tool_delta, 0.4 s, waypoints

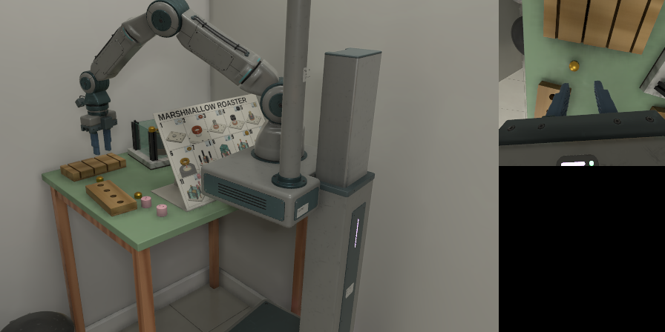R -475 504 1398, 1 100 0, 49 0 87, 38. Base. Camera 617, 1 37 93, 100 -2 0

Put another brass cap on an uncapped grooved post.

R506481563500500500500 B500500500
